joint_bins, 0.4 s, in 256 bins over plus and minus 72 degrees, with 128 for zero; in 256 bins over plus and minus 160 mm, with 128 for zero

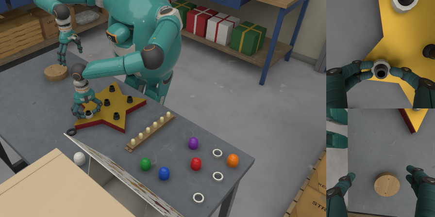R joints 88 60 -64 125 96 -92 71, 354 -135 143, 0 0 -100, 97 22 0, 115, tips 0 -67 145, 12 65 147, -12 66 147. L joints 89 52 -84 88 -88 77 -148, 508 175 37, -1 0 -100, -93 38 1, 31, tips 0 26 129, 12 -22 131, -12 -23 131. Torso joints 479. Base. Camera 1034 1074 948, -57 -49 -66, -66 75 1

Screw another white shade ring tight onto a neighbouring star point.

128 128 128 128 128 128 128 234 128 128 128 128 128 128 128 128 128 128 128 128 128 128 128 103 83 128 135 129 128 121 129 128 121 129 128 128 128 128
